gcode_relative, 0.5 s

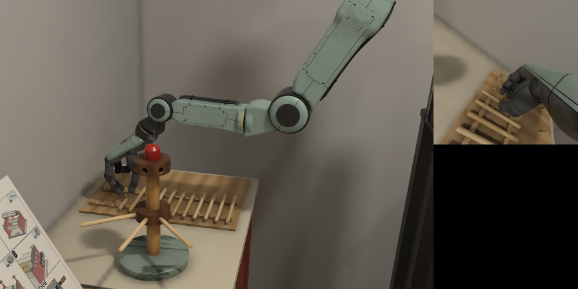R 707 -43 58, -7 0 -100, 100 0 -7, 15, tips 20 39 148, 31 73 150, 8 74 150, -13 48 80. Camera 246 1213 712, 15 -92 -36, -98 -17 3

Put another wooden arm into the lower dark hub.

G91 G1 X-0.6 Y0.4 Z-25.9 A0.0 B0.1 C0.1 S15.1
